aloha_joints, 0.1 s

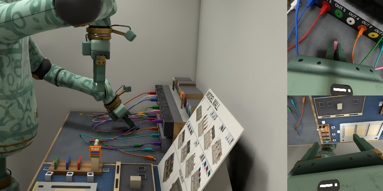R joints 114 49 -98 133 -108 104 -131, 324 -178 299, 0 0 -100, 0 -100 0, 110. L joints 23 45 -45 100 30 -68 79, 509 313 16, 64 11 -76, 17 -99 0, 11. Torso joints 416. Base. Camera 222 -1349 539, 19 96 -23, 98 -18 3
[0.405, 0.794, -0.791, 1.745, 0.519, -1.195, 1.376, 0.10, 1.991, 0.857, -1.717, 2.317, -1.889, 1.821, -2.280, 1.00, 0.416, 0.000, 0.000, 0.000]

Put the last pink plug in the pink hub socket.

[0.408, 0.814, -0.776, 1.793, 0.559, -1.247, 1.384, 0.00, 1.992, 0.857, -1.716, 2.318, -1.888, 1.822, -2.279, 1.00, 0.415, 0.000, 0.000, 0.000]
